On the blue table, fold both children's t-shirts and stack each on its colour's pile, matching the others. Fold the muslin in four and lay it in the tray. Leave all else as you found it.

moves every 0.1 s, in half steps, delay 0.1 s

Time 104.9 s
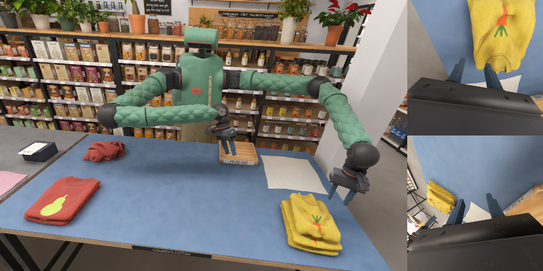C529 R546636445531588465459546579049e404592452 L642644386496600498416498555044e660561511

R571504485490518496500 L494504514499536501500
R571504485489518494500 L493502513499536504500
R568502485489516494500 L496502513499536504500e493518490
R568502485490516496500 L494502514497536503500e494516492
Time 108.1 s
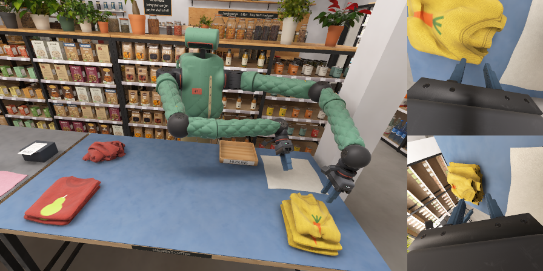C529 R609643429512569429509571570046e477599453 L640652396486599502513500599041e667569519

R493506484493498499500 L494506497
R491508480491496497500 L493510496
R491510475491496497500 L493512496
R494512475490496499500e499490499 L493512496
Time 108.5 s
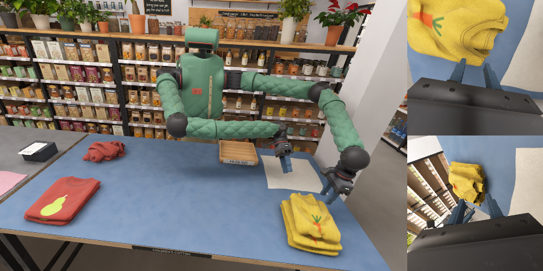C529 R608646425514566426508574567046e475600453 L638654395486599502513500599041e666571517

R494512475489496497500e504484499 L494514497
R496510473489496497500e504482499 L494516500
R496512473489496497500e506490500 L494516500
R496512473491496497500e508484500 L494514500
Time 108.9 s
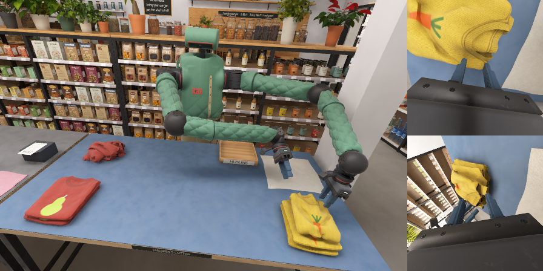C529 R608649420517560422507578562046e474595452 L638658394486599502513500599038e665572516

R497512472491496497500e511474500 L494514500
R498510473490496499500e510486501 L496514501
R501512476e510508504 L499516501
R501512476499500499500e514518506 L500514503500500500497
